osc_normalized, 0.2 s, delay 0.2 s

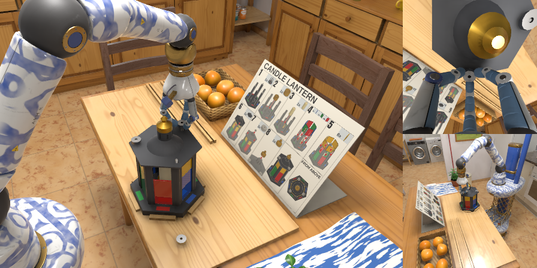R 559 -36 217, 0 0 -100, 18 98 0, 19, tips 0 -19 146, 15 9 146, -15 9 146. Base. Camera -13 -537 763, 63 48 -61, 62 -78 3

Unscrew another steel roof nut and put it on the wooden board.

[-0.001, -0.018, 0.096, 0.000, 0.001, -0.028, 0.94, 0.000, 0.000, 0.000, 0.009, -0.007, 0.001, 0.000, 0.000, 0.000, 0.000, 0.000, 0.000]
